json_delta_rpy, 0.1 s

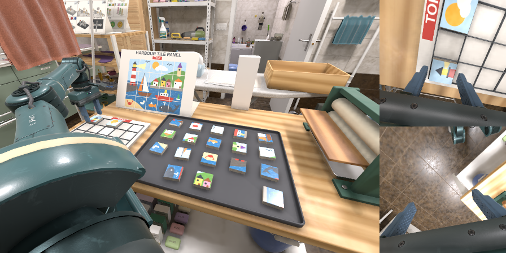R 380 -338 1098, 0 0 -100, 0 100 0, 110. L 176 810 842, 1 -1 -100, -85 -53 0, 57. Base. Head 49 34. Camera 88 67 1196, 55 62 -56, 75 -66 0

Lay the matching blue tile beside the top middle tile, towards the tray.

{"left": {"position": {"x": 5.2, "y": -8.0, "z": 7.3}, "grip": 0.56}}
